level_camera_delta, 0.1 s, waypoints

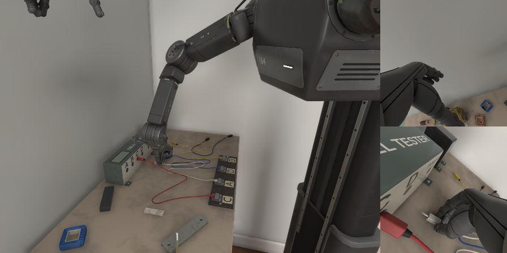R -118 474 778, -8 100 3, 29 0 96, 6, tips 12 29 105, 20 47 106, 5 47 105, -9 34 54, -18 33 49. L -213 -44 432, 0 100 0, 100 0 9, 81, tips 13 10 103, 18 -89 104, 3 -90 105, -11 -90 102, -24 -88 86. Base. Camera 487, 0 37 93, 100 -1 0

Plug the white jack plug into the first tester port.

R500500500500500500494t502513496i498492497m499494498r500500498l500500498 L499500500500500500500 B500500500
